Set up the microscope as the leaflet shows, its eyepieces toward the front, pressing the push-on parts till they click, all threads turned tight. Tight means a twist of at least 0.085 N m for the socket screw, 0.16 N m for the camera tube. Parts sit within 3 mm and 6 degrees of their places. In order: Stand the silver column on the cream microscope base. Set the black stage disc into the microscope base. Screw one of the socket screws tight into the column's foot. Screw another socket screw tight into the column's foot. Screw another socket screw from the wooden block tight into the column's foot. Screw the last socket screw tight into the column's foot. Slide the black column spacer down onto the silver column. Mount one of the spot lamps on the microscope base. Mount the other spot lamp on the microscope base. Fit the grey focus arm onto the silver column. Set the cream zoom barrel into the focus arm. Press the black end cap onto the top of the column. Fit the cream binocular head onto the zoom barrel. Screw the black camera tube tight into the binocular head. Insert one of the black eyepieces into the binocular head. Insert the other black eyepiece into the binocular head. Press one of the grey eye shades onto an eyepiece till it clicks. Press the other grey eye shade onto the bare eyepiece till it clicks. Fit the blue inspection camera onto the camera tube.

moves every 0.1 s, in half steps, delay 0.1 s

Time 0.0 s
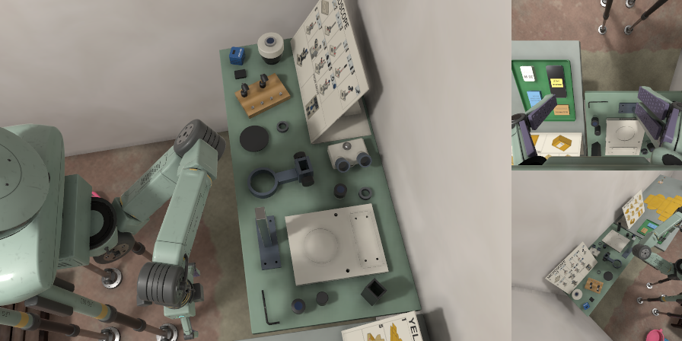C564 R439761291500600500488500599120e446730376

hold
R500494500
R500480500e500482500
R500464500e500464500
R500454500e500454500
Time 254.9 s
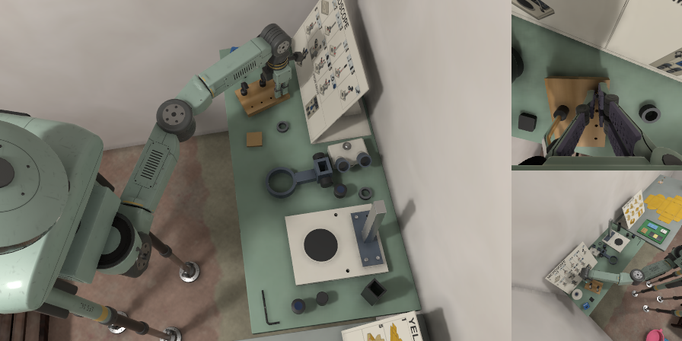C564 R491810469500600500545500411005e424753408

R505448491500496500500
R514434475500492500500
R525434453500486500500
R535442433497482501500
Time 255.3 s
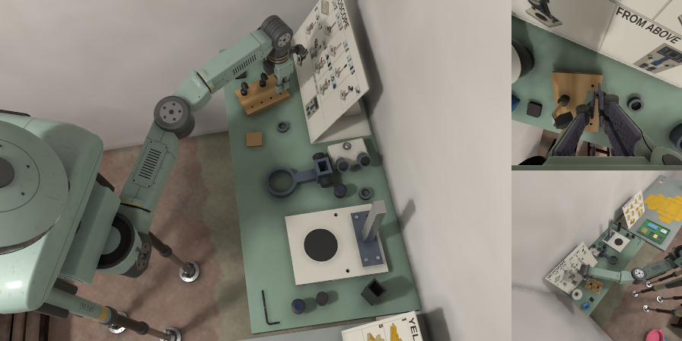C564 R494799464500600500550500414005e423746407

R542456419497480501500
R549468409497480501500
R551474405498480499500
R551480405498482499500
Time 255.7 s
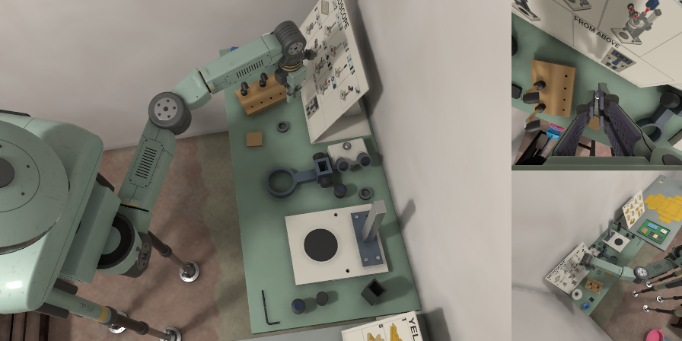C564 R503791446500600499562500422005e423741406

R550484407497482501500
R553488403497480501500
R551492405497480501500
R550494407498480499500
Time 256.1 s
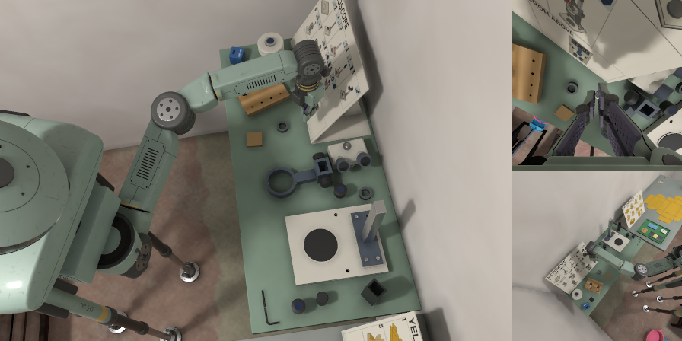C564 R515789424499600498573500432005e428738403

R551496405498480499500
R551498405498480499500
R551502405497482501500
R552504405497482501500
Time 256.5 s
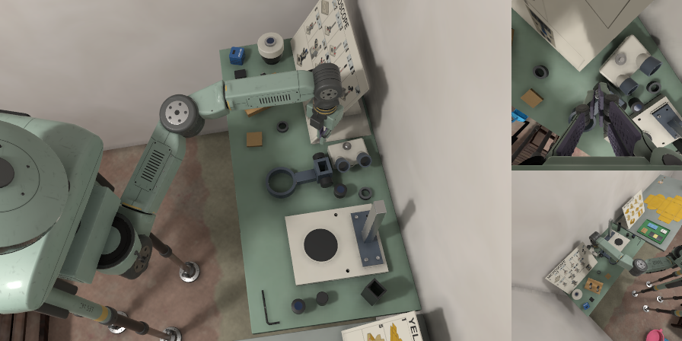C564 R524788406499600497581499442005e435736399

R552506407498480499500
R551508405498480499500
R551510403498480499500
R550514407498480499500
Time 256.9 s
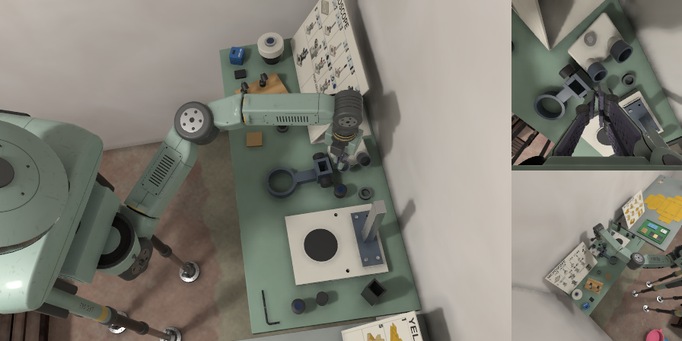C564 R535790387499600496589499454005e445736393

R551518405498480499500
R550526407498480499500
R549534410500482500500
R540548425500482500500
